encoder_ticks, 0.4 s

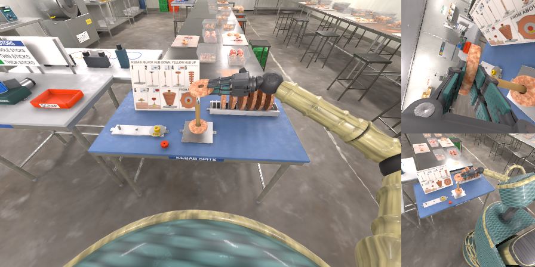R joints 72 48 113 110 130 35 38, 723 20 978, 9 98 -19, 6 -19 -98, 20. Torso joints 466. Base. Head 6 47. Camera 130 8 1314, 68 7 -73, 11 -99 0
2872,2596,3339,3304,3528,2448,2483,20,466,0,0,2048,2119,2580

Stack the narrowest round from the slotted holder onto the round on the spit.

2789,2589,3372,3338,3572,2367,2457,0,466,0,0,2048,2119,2580
